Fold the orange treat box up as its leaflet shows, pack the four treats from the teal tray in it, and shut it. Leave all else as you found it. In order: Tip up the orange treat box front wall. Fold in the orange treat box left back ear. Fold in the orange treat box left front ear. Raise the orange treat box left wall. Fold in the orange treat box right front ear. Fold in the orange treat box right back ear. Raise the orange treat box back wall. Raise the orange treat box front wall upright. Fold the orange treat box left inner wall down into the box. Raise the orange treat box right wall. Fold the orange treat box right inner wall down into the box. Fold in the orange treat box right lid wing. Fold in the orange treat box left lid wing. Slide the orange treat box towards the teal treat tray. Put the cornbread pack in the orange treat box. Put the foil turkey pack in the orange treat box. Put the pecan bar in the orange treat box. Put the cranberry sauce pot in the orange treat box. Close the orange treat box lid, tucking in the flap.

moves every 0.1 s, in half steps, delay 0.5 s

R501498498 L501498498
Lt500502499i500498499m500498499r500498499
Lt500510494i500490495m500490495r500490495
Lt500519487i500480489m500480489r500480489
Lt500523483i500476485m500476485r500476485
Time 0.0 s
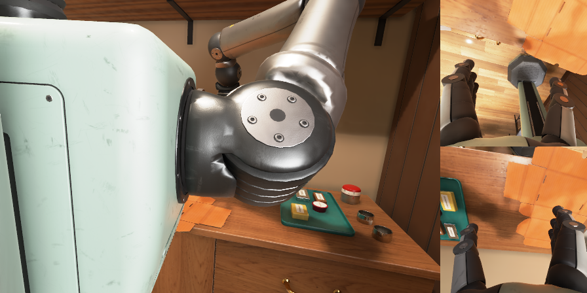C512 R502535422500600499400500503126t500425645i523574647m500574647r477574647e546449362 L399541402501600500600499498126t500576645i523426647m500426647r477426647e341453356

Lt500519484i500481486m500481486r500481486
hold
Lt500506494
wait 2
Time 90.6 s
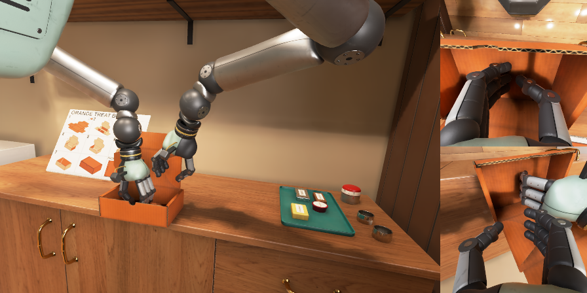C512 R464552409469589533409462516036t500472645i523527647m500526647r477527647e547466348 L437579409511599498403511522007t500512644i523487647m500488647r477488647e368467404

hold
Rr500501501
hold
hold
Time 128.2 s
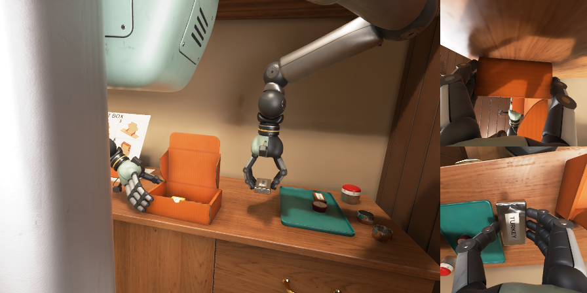C512 R528556404500600501403500525043t500469645i523529647m500529647r477529647e584449375 L448576421580557482522500597122t500574645i523434647m500434647r477434646e350475399

R377502546495500488500e342498582
R386502553494500486500e332480566
R412502547498500487500e366468540
R447500533499500493500e409472522
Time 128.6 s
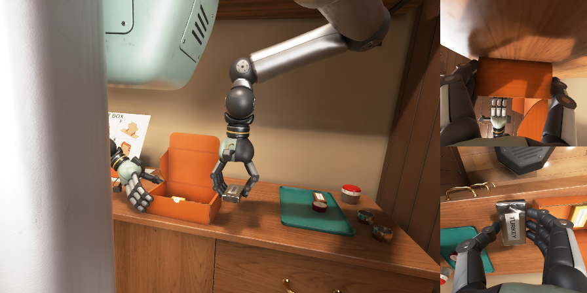C512 R503556392501600500403501526043t500469645i523529647m500529647r477529647e564452394 L448576421580557481522500597122t500574645i523434647m500434647r477434646e350475399

R476498517e454484510 L501500498
hold
hold
hold
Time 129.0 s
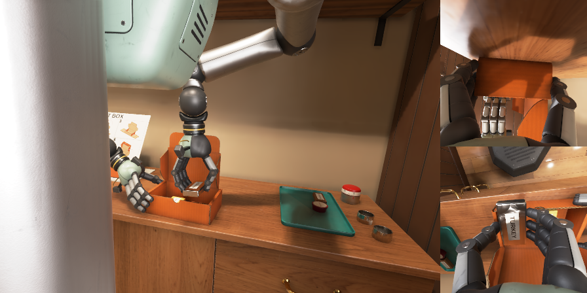C512 R478557403510599496404511526043t500469645i523529647m500529647r477529647e531449408 L448576421580557481523500597122t500574645i523434647m500434647r477434647e350475399

hold
hold
R503498499501500498500
hold
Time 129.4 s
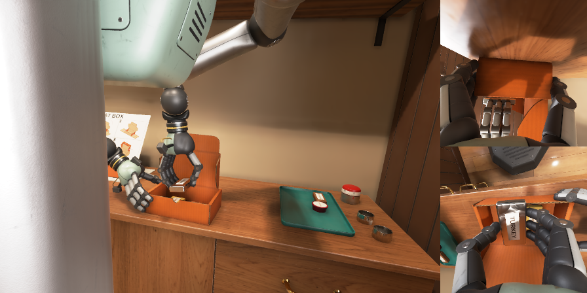C512 R473557406512599496404513526043t500469645i523529647m500529647r477529647e526447409 L448576421580557482522500597122t500574645i523434647m500434647r477434646e350475399

hold
R510506515
R517516532499500497500
R521528533498500495500
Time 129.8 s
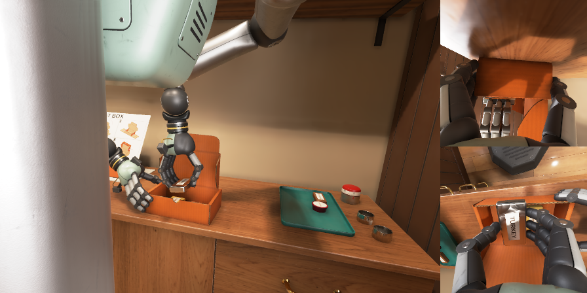C512 R473557406512599496404513526043t500469645i523529647m500529647r477529647e525447409 L448576421580557482522500597122t500574645i523434647m500434647r477434647e350475399

R522538527498498495500
R528552512500498496500
R530560500500500496500
R525556495
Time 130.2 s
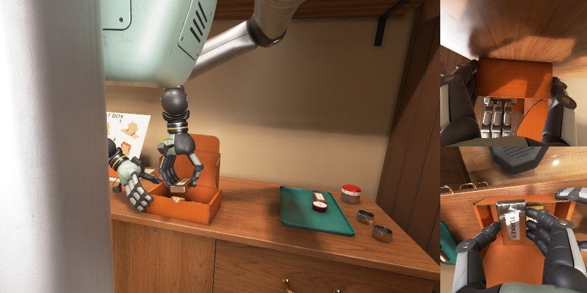C512 R474558409514599496404514526043t500469645i523529647m500529647r477529647e526448409 L448576421580557482522500597122t500574645i523434647m500434647r477435647e350475399

R513546496t500508499r500494499
R506530497
R501516498
R501508498e495500502
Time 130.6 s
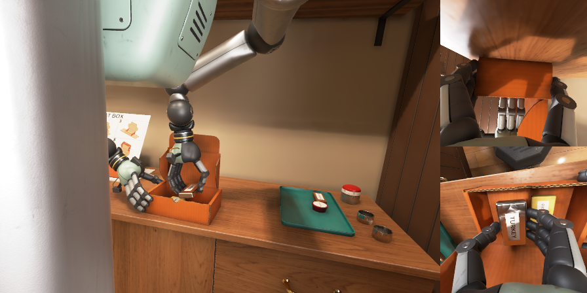C512 R479568413518598495405518525043t500469645i523529647m500529647r477529647e525455409 L448576421580557482522500597122t500574645i523434647m500434647r477434647e350475399

R501508498
Lt500480506r500511502
hold
Lt500479506
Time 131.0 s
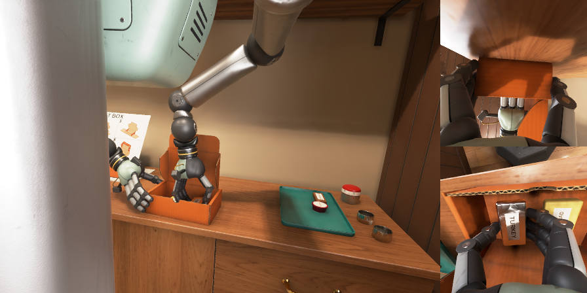C512 R482577413518598495405519525042t500468645i523528646m500528646r477528647e525459408 L448576421580557482522500597122t500574645i523434647m500434647r477435647e350475399

hold
Rt500505499i500498499m500498499r500498499
Rt500499500i500499500m500499500r500499500
Ri500501500m500501500r500501500
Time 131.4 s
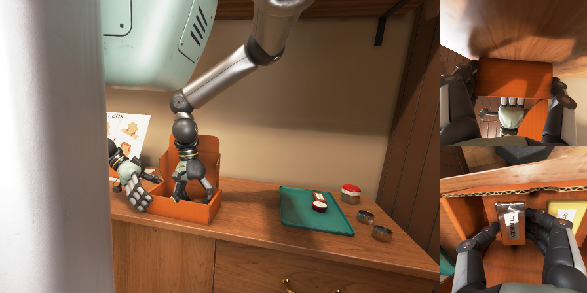C512 R482578413518598495405519525043t500467645i523528646m500528646r477527647e524459408 L448576421580557481522500597122t500575645i523434647m500435647r477435647e350475399

hold
Rt500500499i500502500m500502500r500502500
Rt500499500i500502500m500502500r500502500
Rt500496500i500506500m500506500r500506500
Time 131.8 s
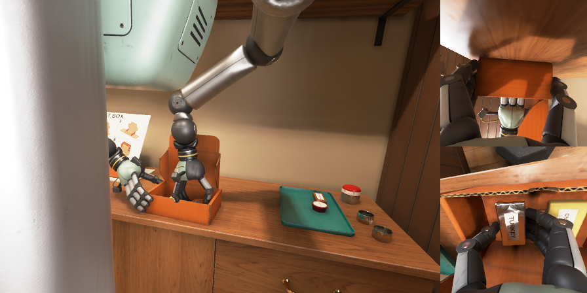C512 R482578413518598495405519525044t500466645i523528646m500528646r477528647e524459408 L448576421580557481522500597122t500575645i523434647m500435647r477435647e350475399

Rt500496500i500508500m500508500r500508500
Ri500508500m500508500r500509500
Rt500500499m500506500r500507500
R501498498i500505500m500505500
R501492498t500502500i500503501
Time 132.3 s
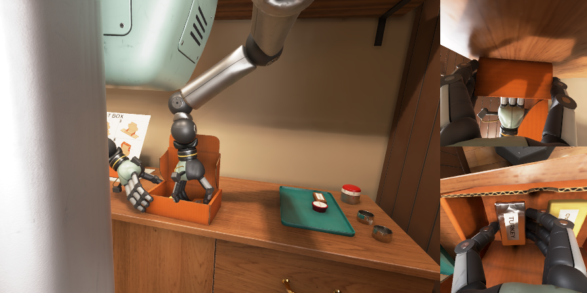C512 R482578413518598495405519525047t500464645i523529646m500529646r477529646e524459408 L448576421580557481522500597122t500575645i523434647m500435647r477435647e350475399

R496470500i500500501m500500501
R486444502501500503500i500497500m500497500r500498500
R477430497r500497500
R469428490502500505500
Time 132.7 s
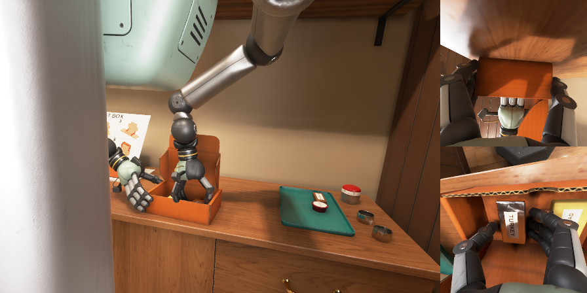C512 R482577413518598495405519525056t500462645i523536646m500536646r477536646e524459408 L448576421580557481522500597122t500575645i523434647m500435647r477435647e350475399

R468440474502500510500m500499500r500498500
R475458453502500510500e512476499
R500474444502500510500
R539484448503500511500
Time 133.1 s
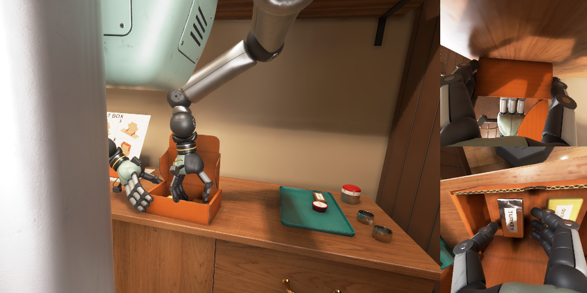C512 R479569413517598496405518525056t500463645i523536647m500537647r477538646e525453409 L448576421580557481522500597122t500575645i523434647m500435647r477435647e350475399

R576492454502500513500
R606496454502500513500
R620496457502500510500e640490440
R622496460502500505500e632488429
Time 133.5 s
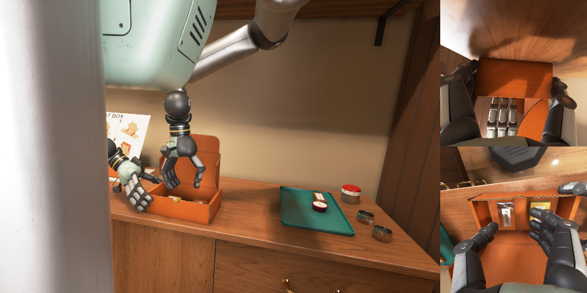C512 R473558406511599497404511525054t500463645i523536646m500535646r477535646e529447409 L448576421580557481522500597122t500575645i523435647m500435647r477435647e350475399

R622498478501500503500e623486416
R623500501e621504399 Le500508500
R619498526e604510396
R618498546500500500500e575498413
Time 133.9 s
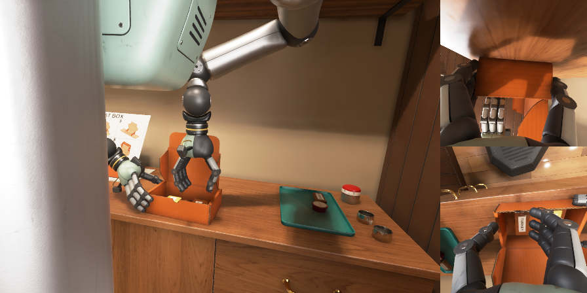C512 R491556396502600500403502526054t500463645i523535646m500535646r477535646e556446399 L448576421580557481522500597122t500575645i523435647m500435647r477435647e350475399

R613500559e548494435
R604498568500498500500e535508451
R600496573
R600498577501498498500
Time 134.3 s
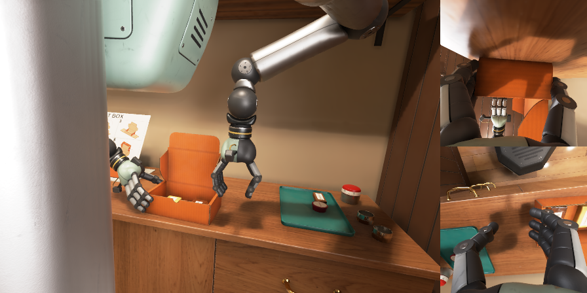C512 R517556394500600500403500525054t500463645i523535646m500535646r477535646e582446378 L448576421580557481522500597122t500575645i523435647m500435647r477435647e350475399

R598498576
R598496576
R600498573503498499500
R603498570e483494527
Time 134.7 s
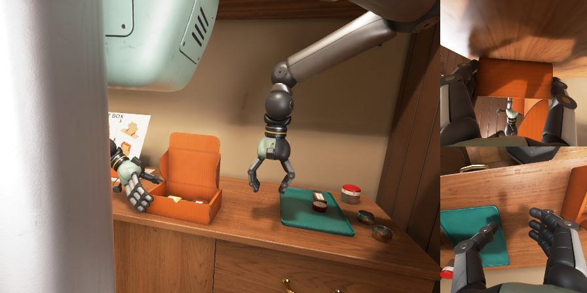C512 R542556408499600500403499525054t500463645i523535646m500535646r477535646e591446366 L448576421580557481522500597122t500575645i523435647m500435647r477435647e350475399

R603506563 Lm500516503r500510502
R604520561
R589530549501498498500
R566526534
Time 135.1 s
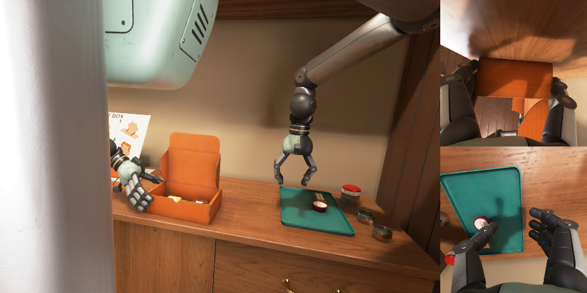C512 R564556425499600499403500524054t500463645i523535646m500535646r477535646e590446367 L448576421580557481522500597122t500575645i523435647m500435647r477435647e350475399

R537516519
R515504506
hold
R497498496
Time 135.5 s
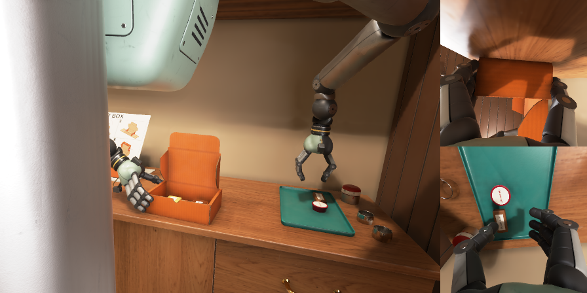C512 R587559438499600500403499523054t500463645i523535646m500535646r477535646e584449376 L448576421580557481522500597122t500575645i523435647m500435647r477435647e350475399

hold
R498514499t500496500i500503500m500503500r500503500
R498540499
R496558500501502498500
